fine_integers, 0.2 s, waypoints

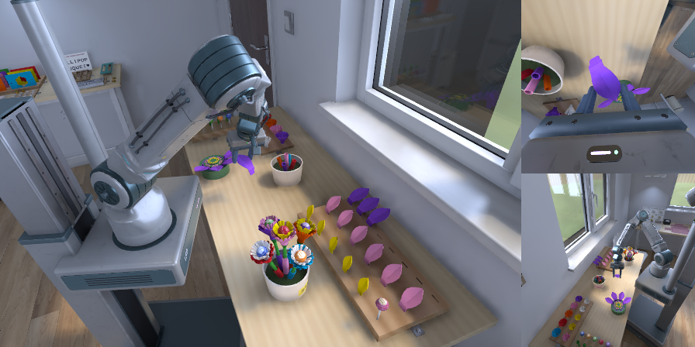R 308 285 128, -25 32 -92, -92 -37 12, 45. Base. Camera 410 -601 704, -4 81 -59, 100 -1 -9
30812,28486,12775,-24321,16868,5926,4453,0,0,0

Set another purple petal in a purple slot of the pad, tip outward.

24501,32110,12770,-27107,13177,6242,4425,3,2,-1
